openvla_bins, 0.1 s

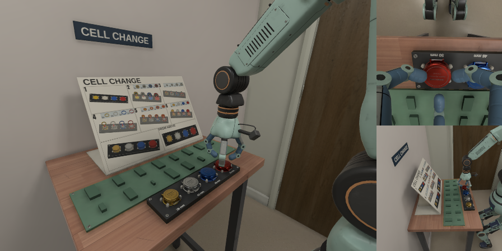R 110 113 556, -3 95 32, -96 5 -26, 43, tips 0 -29 133, 26 15 133, -26 15 132. Base. Camera 1179, 3 -95 -31

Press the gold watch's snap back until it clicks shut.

122 128 121 128 128 128 65 128 130 128 127 127 128 129 128 128 128 128 128
